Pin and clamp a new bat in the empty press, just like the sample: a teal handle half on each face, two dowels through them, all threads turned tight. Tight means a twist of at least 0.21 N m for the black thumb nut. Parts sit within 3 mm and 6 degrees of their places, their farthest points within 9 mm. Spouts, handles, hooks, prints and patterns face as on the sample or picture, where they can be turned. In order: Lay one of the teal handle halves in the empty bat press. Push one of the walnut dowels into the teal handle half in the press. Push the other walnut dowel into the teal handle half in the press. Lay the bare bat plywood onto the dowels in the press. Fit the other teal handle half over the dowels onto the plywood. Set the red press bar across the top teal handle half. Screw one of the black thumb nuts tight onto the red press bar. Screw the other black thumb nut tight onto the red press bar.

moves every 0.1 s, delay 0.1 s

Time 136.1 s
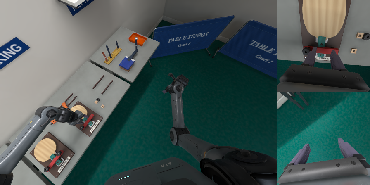C569 R565696331487598514581502559094e559650237 L389696265500600500556500583047e370603198

L507501524500481500500e506502525
L507501524500481500500e507503524
L507502525500482500500e507501525
L507503524500482500500e508500525
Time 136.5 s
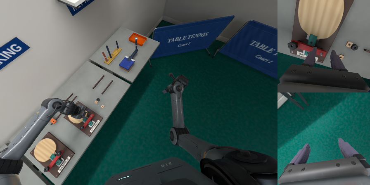C569 R565696331487598514581502559094e559650237 L392696276500600500530500595047e373604208

L506503524500481500500
L507504524500481500500
L507505524500481500500e511501524
L507505525500481500500e511499524
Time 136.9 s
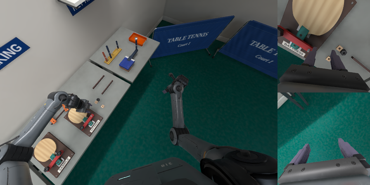C569 R565696331487598514581502559094e559650237 L395698287501600500501500600047e377606219

L506505525500482500500
L507506524500482500500
L507507524500482501500
L507507524500481501500
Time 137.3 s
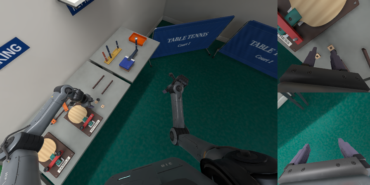C569 R565696331487598514581502559094e559650237 L397701298501600500473501596047e383607229

L507507523501482500500
L506508520501484500500
L504509517500486500500
L503508513500490500500
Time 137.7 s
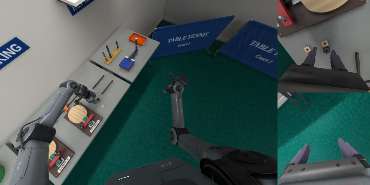C569 R565696331487598514581502559094e559650237 L400704306500600500451500587047e392609238

L503507509500494500500
L501506504500497501500
L500505502
L500503501500500500500
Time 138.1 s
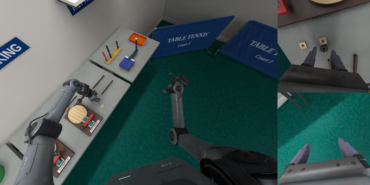C569 R565696331487598514581502559094e559650237 L401707311500600500442500581047e397610243

L500502500
hold
hold
hold
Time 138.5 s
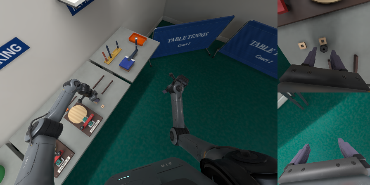C569 R565696331487598514581502559094e559650237 L401708311500600500442500581047e398610243

hold
hold
L500500500500497500500
L500501500500494500500
